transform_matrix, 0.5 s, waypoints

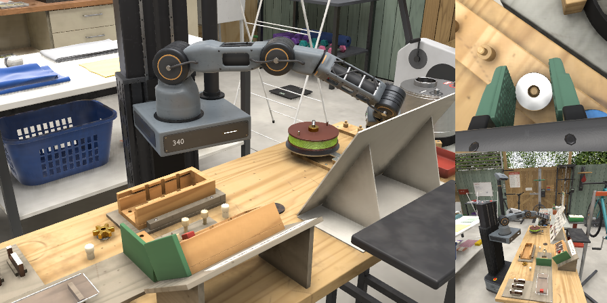R 340 567 38, -60 39 -71, 53 85 1, 36. Base. Camera 1476 -488 630, -83 38 -41, 43 90 -2
matrix: -0.602 0.532 -0.595 0.340 0.367 0.846 0.385 0.567 0.709 0.013 -0.705 0.038; gripper: 0.036
base: 0.000 0.000 0.000

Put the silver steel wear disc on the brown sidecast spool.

matrix: -0.603 0.532 -0.594 0.339 0.368 0.847 0.384 0.489 0.707 0.013 -0.707 0.103; gripper: 0.000
